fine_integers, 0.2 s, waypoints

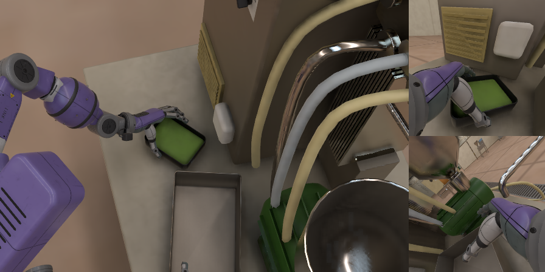R 559 -81 812, 60 71 -37, 70 -69 -19, 96, tips 15 -12 123, 21 106 124, 4 106 125, -13 107 122. L 597 369 632, 49 -46 -75, -77 -63 -12, 96, tips 15 13 121, 21 -111 120, 4 -113 120, -13 -121 112. Camera 369 -385 2405, 17 38 -91, 96 -27 6
55892,-8076,81207,-20935,-7260,-12873,9600,1494,-1201,12307,2111,10563,12425,394,10631,12533,-1255,10666,12163,59663,36878,63188,24630,-12429,10104,9600,1501,1328,12069,2147,-11119,12035,396,-11300,12007,-1251,-12140,11181

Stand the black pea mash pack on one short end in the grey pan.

55896,-8059,81201,-20933,-7259,-12871,9600,1492,-1200,12307,2113,10562,12425,393,10631,12533,-1256,10666,12164,59625,36854,63119,24625,-12414,10076,9036,1594,-1140,12509,2050,-9364,12521,394,-10606,12166,-1252,-11869,11329
